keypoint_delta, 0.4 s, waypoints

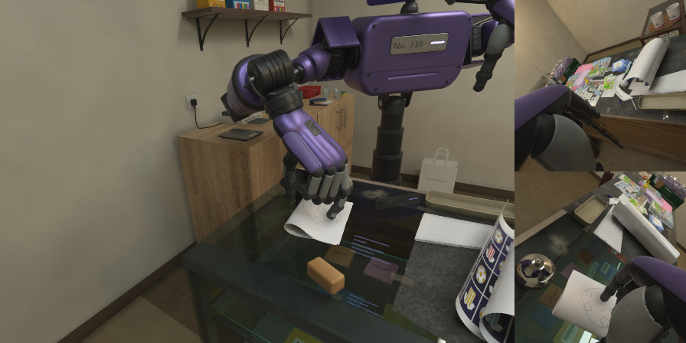R 107 382 678, -18 97 13, 79 22 -56, 64, tips 26 24 218, 25 151 218, 11 76 130, -18 70 116, -37 68 104. L 697 160 839, 0 100 0, -17 0 99, 168, tips 26 19 216, 37 -182 218, 7 -183 219, -22 -184 213, -49 -181 180. Camera 423, -3 39 92, 100 7 0

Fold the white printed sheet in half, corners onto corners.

R502510499488488508478500515t500499500i501491502m500500500r500500500l501500500 L499500499
